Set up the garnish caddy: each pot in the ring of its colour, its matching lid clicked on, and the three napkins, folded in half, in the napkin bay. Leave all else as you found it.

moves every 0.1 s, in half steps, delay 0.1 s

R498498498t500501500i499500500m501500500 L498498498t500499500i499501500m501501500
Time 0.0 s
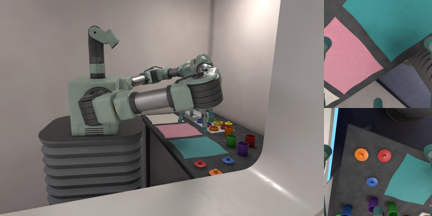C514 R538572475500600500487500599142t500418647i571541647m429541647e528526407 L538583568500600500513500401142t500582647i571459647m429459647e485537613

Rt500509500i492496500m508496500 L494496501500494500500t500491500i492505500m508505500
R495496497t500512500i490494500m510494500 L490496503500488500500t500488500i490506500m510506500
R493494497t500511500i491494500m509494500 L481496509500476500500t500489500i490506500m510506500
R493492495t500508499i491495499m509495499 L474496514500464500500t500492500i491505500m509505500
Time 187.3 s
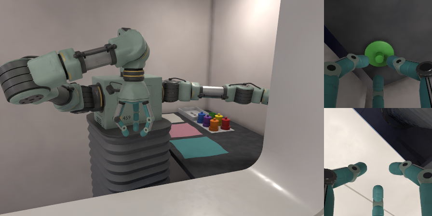C514 R479557410500600500585500552039t500472646i524514646m476514646e416517384 L668617498506600499470503595032t500524646i521488646m479489647e600549527

hold
hold
L494496501
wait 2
L494498501
L494502503
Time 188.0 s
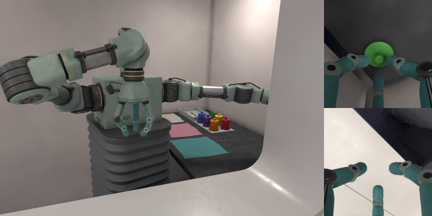C514 R479557410500600500585500552039t500472646i524514646m476514646e416517384 L668617498506600499470503595032t500524646i521488646m479489647e600549529

L494504503
L494506503
L494506503
L494506503
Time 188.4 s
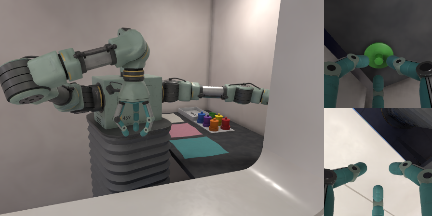C514 R479557410500600500585500552039t500472646i524514646m476514646e416517384 L667618498506600499470503595032t500524646i521488646m479489647e600550529

L494506503
L494506503
L494508503
L496508503
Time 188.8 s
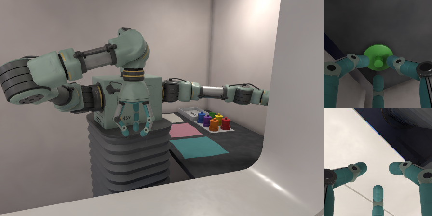C514 R479557410500600500585500552039t500472646i524514646m476514646e416517384 L667619499506600499470503595032t500524646i521488646m479489647e600551529

L496506501
L496506501
L494506501
L494506501
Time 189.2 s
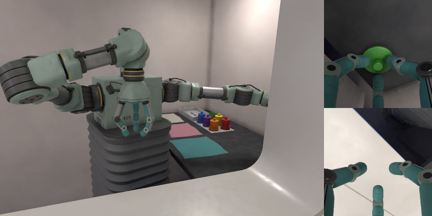C514 R479557410500600500585500552039t500472646i524514646m476514646e416517384 L667621499506600499470503595032t500524646i521488646m479489647e600552528

L494506501
L496506501
L496506501
L494496501
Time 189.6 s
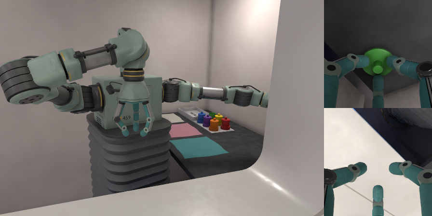C514 R479557410500600500585500552039t500472646i524514646m476514646e416517384 L667623499506600499470503595031t500524646i521488646m479489647e600552528

Li500500501
hold
Lt500501501
hold
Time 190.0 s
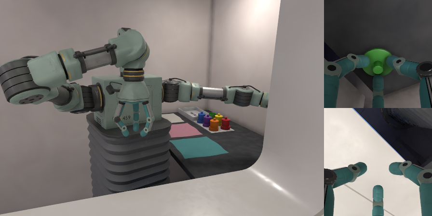C514 R479557410500600500585500552039t500472646i524514646m476514646e416517384 L667623499506600499470503595031t500524646i521488646m479489647e600552528

hold
Lt500499500i498500500m502501500
Lt500495500i495502500m505502500
hold
Lt500495500i496503500m505502500
Lt500494500i495503500m505503500
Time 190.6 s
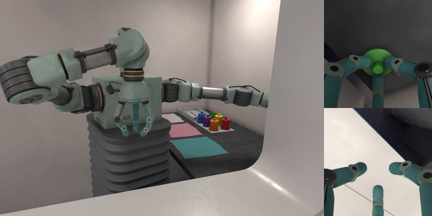C514 R479557410500600500585500552039t500472646i524514646m476514646e416517384 L667623499506600499470503595025t500520647i517489647m483490647e600552528

Lt500495500
Lt500494500i495503500m505503500
Lt500494500i495503500m505503500
Lt500499500i497502500m501501500
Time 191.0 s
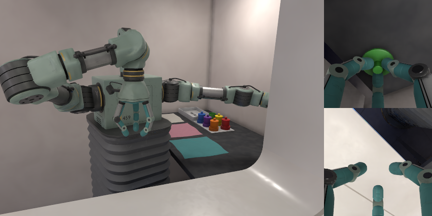C514 R479557410500600500585500552039t500472646i524514646m476514646e416517384 L667623499506600499470503595014t500515647i513492647m487492647e600552528

L496498501t500495497i494504496m507504496
Lt500491494i488507492m513508491
Lt500486492i483510489m518510488
Li484509490
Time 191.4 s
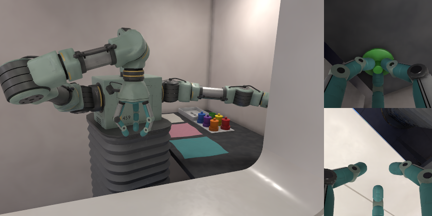C514 R479557410500600500585500552039t500472646i524514646m476514646e416517384 L667623499506600499470503595011t500513647i512493647m488493647e600552528

Lm516509490
hold
hold
L496482501
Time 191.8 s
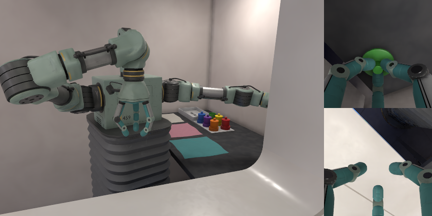C514 R479557410500600500585500552039t500472646i524514646m476514646e416517384 L667623499506600499470503595010t500513646i512493646m489493646e600552528

L496466501
L496444501
L494426503
L489404510
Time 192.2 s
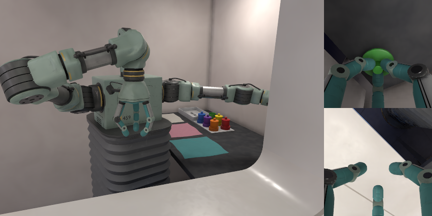C514 R479557410500600500585500552039t500472646i524514646m476514646e416517384 L667618499506600499470503595010t500513646i512493646m489493646e600550529

L485390520500502500500
L474394542500504500500
L463408566500506500500
L455436590502508500500
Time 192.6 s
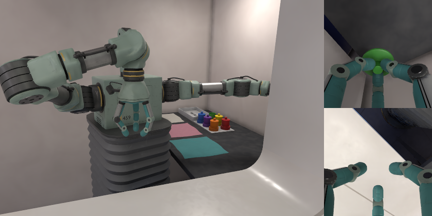C514 R479557409500600500585500552039t500472646i524514646m476514646e416517384 L665601503506600499471503596010t500513646i512493646m489493646e600542536

L449462605502510500500
L444482611500510502500
L442492614500510502500
L442496614500510502500
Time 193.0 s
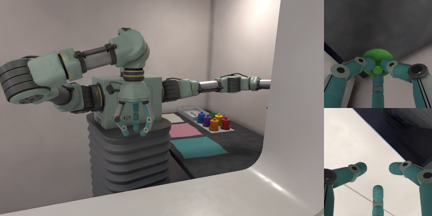C514 R479557410500600500585500552039t500472646i524514646m476514646e416517384 L658595520506600499476503597010t500513646i512493646m489493646e595541556

L442496614500512502500
L442496616502512502500
L444496615502512500500
L444496615502510500500e443538579
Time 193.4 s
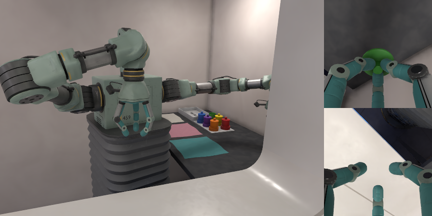C514 R479557410500600500585500552039t500472646i524514646m476514646e416517384 L649595539505600499483502599010t500513646i512493646m489493646e587547574

L444498615500510502500e440526576
L442498614500510502500e436512574
L442496616500512502500e434494572
L442496616502512500500e431494569
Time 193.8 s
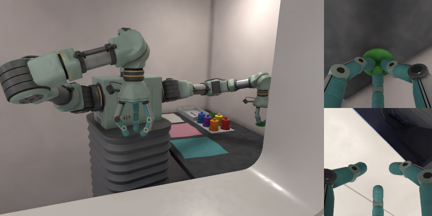C514 R479557410500600500585500552039t500472646i524514646m476514646e416517384 L640595558505600499489502599010t500513646i512493646m489493646e577552588

L444494615502512500500e430494563
L444494613502510500500e430500557
L444496615500510502500
L444498615500510502500
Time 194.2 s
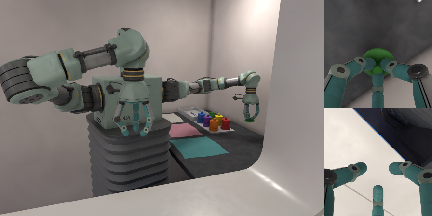C514 R479557410500600500585500552039t500472646i524514646m476514646e416518384 L631595577505600499495501600010t500513646i512493646m489493646e565551600

L444498615500510502500
L444496615502510500500
L444496615502512500500e438494533
L444496615502512500500
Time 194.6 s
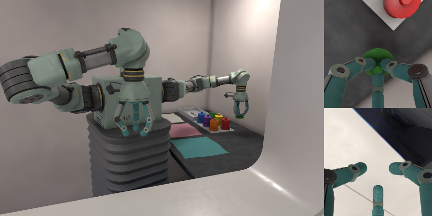C514 R479557410500600500585500552039t500472646i524514646m476514646e416517384 L623595596504600499501501600010t500513646i512493646m489493646e554550607

L444498615500510500500
L442498616500510500500
L442498616502510500500
L442496614502512502500
